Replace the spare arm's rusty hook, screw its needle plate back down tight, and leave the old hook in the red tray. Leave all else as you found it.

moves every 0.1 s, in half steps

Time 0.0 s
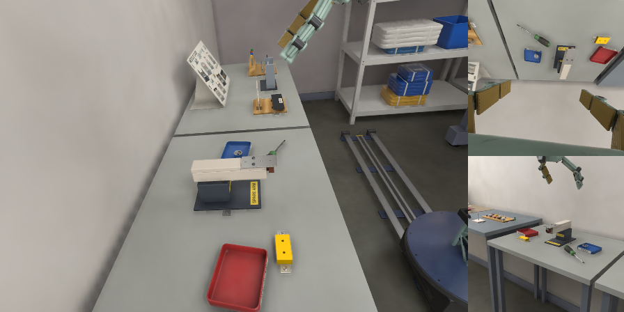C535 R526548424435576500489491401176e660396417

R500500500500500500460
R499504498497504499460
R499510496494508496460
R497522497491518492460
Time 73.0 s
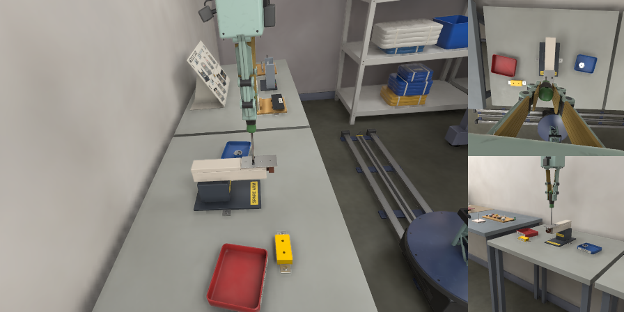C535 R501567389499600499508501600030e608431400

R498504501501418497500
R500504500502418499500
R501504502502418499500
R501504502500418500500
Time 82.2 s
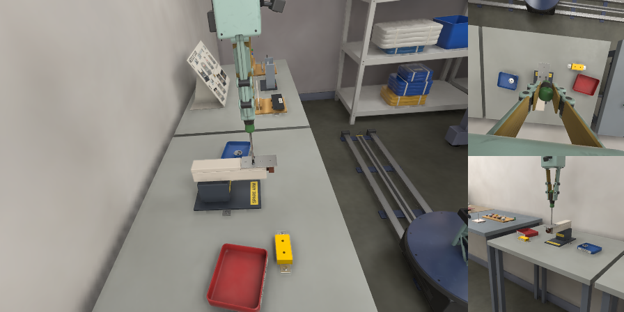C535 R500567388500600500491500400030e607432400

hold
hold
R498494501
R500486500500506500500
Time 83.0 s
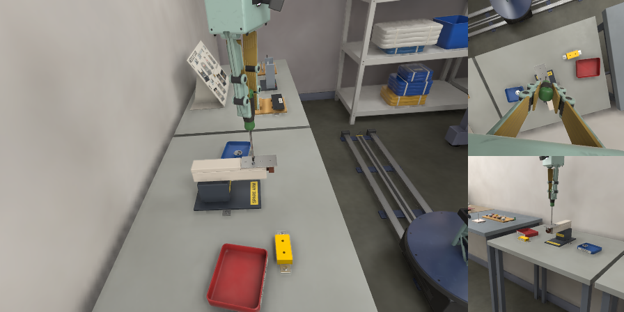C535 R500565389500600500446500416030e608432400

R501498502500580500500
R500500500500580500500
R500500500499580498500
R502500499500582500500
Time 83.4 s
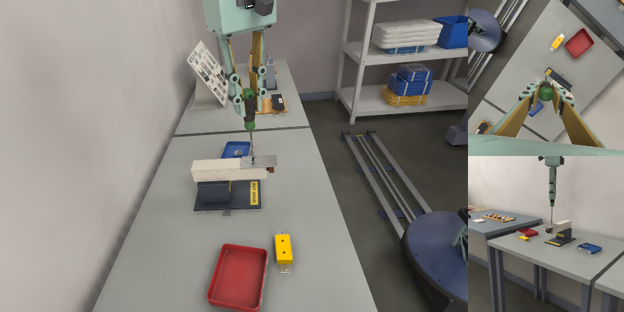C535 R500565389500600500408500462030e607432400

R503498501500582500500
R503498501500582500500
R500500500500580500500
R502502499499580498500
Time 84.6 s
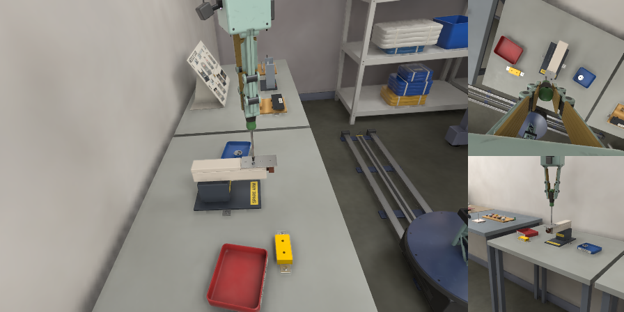C535 R501565388500600500487500599030e608431400

R500500500499582498500
R500500500500582500500
R499500498500580500500
R499498498500580500500
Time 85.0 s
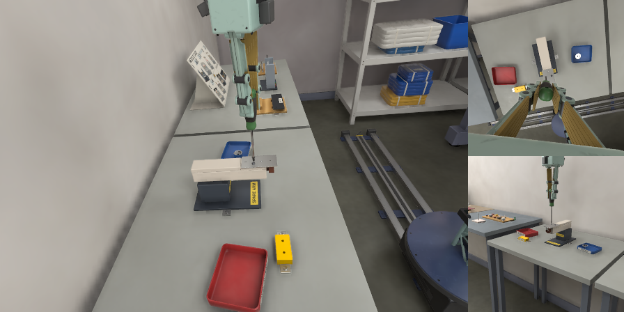C535 R501565388500600500546500589030e608431399

R499500498500582500500
R499500498500582500500
R499498498500582500500
R498498501500582500500
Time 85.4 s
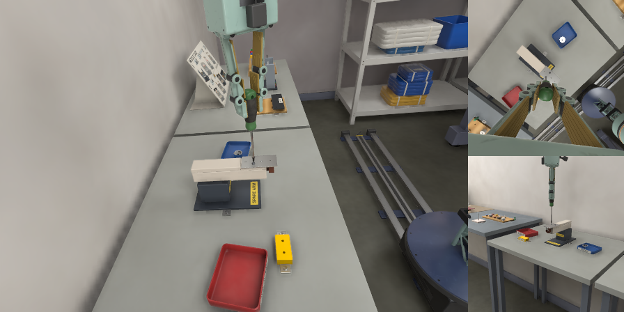C535 R501565388500600500589500545030e608432399

R498500501500580500500
R498500501500580500500
R499502498500572500500
R500508500500540500500
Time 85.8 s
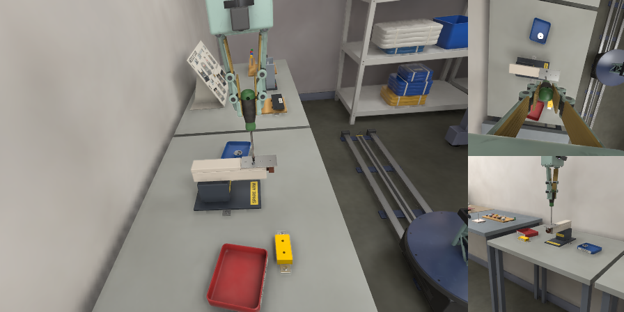C535 R501565388500600500600500492030e607432399

R500514500500502500500
R500510500500460500500
R502502499500432500500
R503502501500420500500
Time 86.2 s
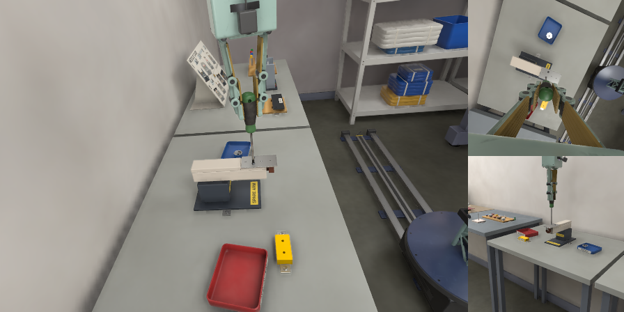C535 R501567388500600500598500518030e607432399

R503502501500418500500
R503502501499418498500
R500502500499418498500
R501502502500418500500
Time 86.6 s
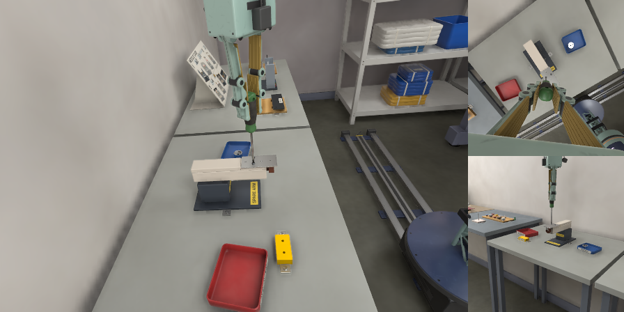C535 R501567388500600500564500577030e607432400

R503502501500420500500
R503502501500420500500
R500502500501418497500
R500502500501418497500
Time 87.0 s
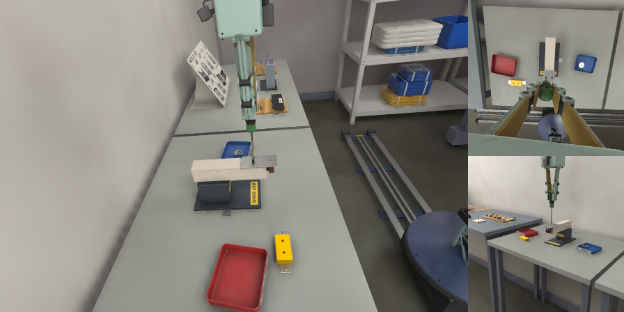C535 R501567389500600500508500600030e608432400

R500502500502418499500
R501502502500420500500
R501502502500420500500
R499502503499418498500
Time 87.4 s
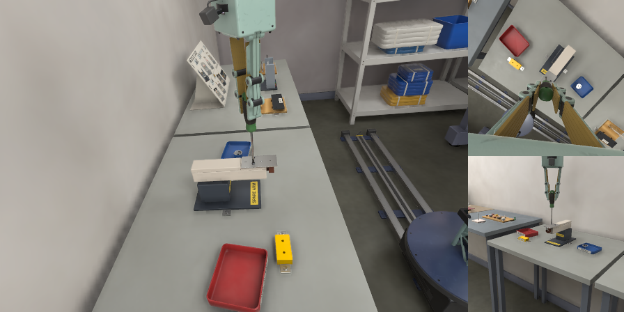C535 R501567389500600499450501586030e608432400

R500502500502418499500
R500502500502420499500
R500500500502420499500
R499500503500418500500
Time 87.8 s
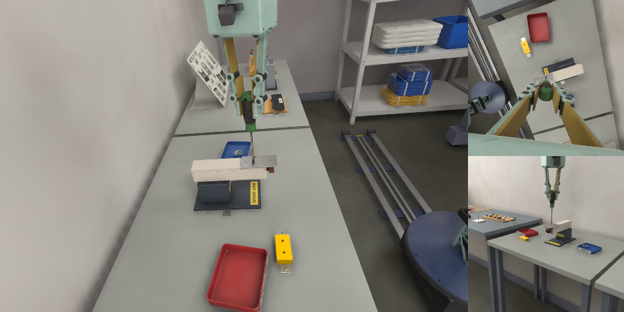C535 R501567389500600500409500542030e608432400

R498500501500418500500
R498500501502420499500
R497500499502418499500
R500500500502418499500
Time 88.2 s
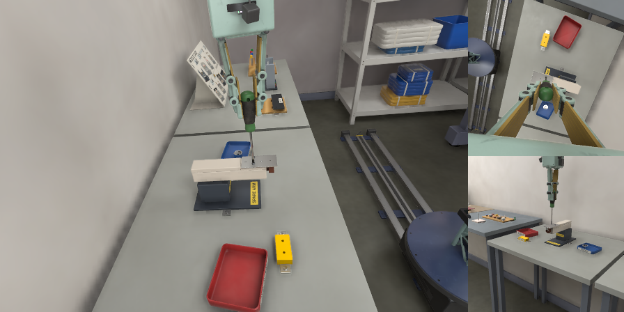C535 R500567389500600500402500482030e607432400

R500500500500418500500
R498500501500420500500
R498500501500420500500
R499500498500418500500
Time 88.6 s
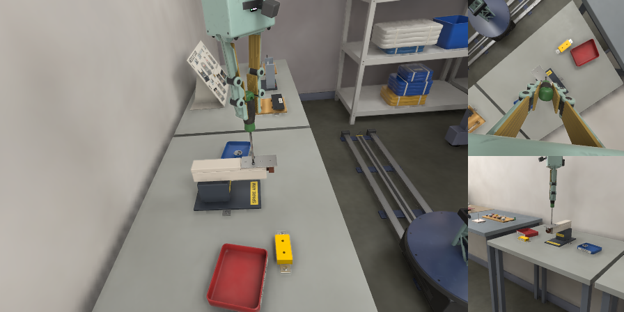C535 R500567389500600499430499429030e607432400

R499500498503418501500
R499500498502420499500
R499500498500420500500
R500500500500434500500
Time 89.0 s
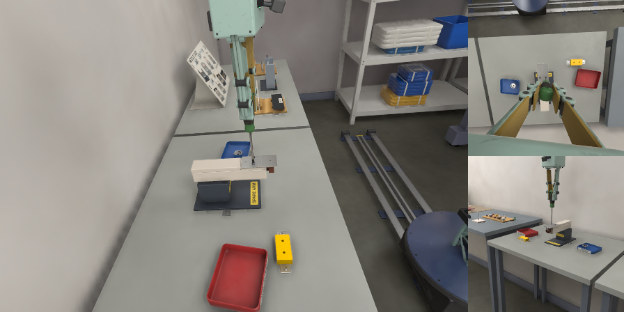C535 R500567389500600500482500402030e607433399

R500500500500466500500
hold
hold
hold
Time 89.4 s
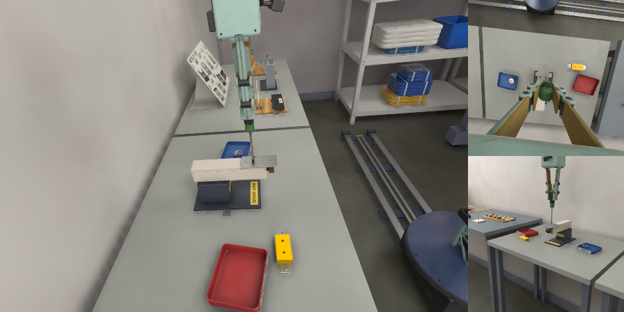C535 R500567389500600500491500400030e607433400

R500492500
R500486500500506500500
R500486500500534500500
R501494502500564500500
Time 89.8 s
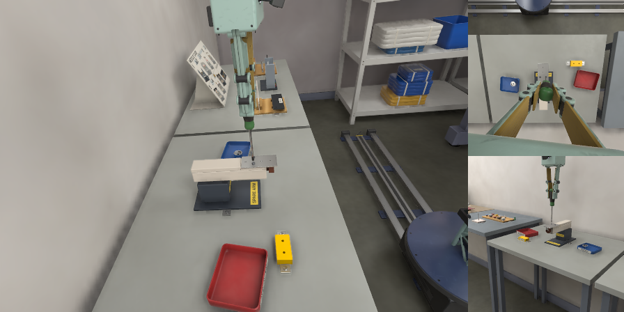C535 R500564389500600500474500404030e607432400

R501500502500578500500
R501500502500580500500
R500500500500578500500
R500500500500578500500
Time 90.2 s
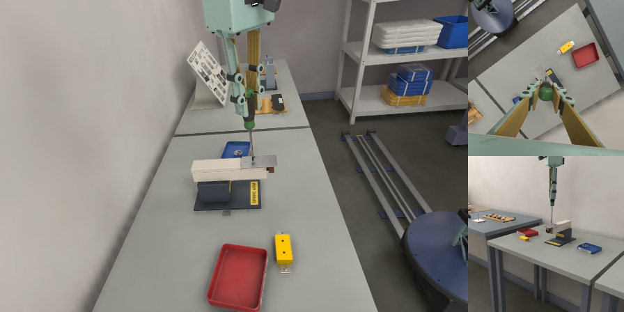C535 R500565389500600500424500435030e608432400

R503500501500580500500
R503498501500580500500
R502500499500580500500
R502500499499580498500
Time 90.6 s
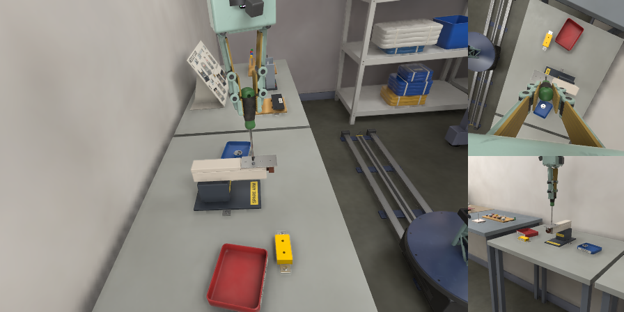C535 R501565389500600500401500490030e608431400

R502500499499580498500
R500500500500580500500
R500500500502580499500
R502500499502580499500
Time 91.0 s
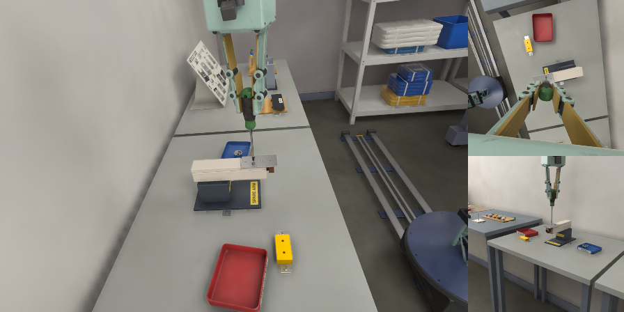C535 R501565389500600500412500548030e608432400

R502500499500580500500
R502498499500580500500
R500498500500580500500
R499500498500580500500
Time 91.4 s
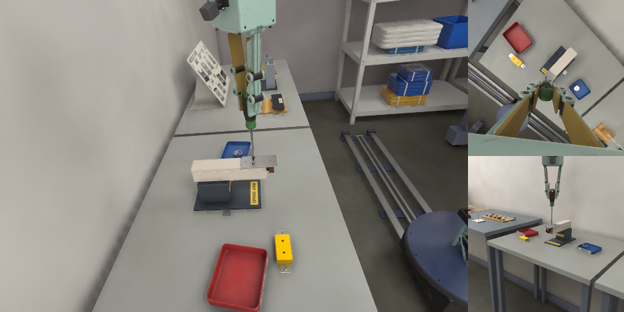C535 R501565389500600500455500589030e608431400

R501500497500580500500
R502500499500580500500
R500498500500570500500
R500498500500540500500
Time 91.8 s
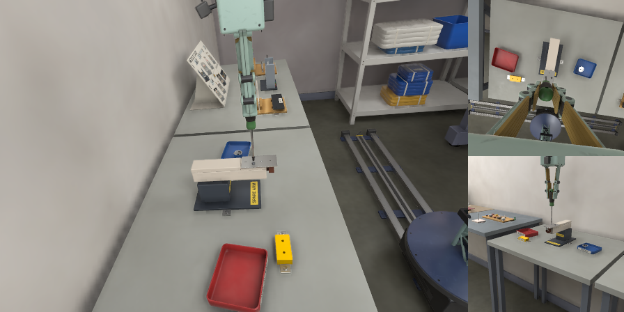C535 R501564389500600500507500600030e608431400

hold
R500500500500502500500
hold
hold
R500508500
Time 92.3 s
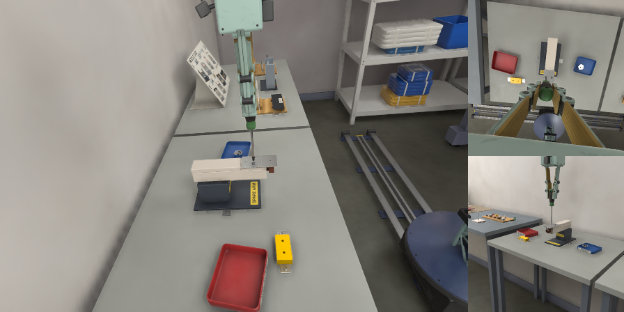C535 R501565389500600500510500600030e608431400

R500514500500494500500
R500512500500466500500
R503502501500438500500
R501500502500424500500
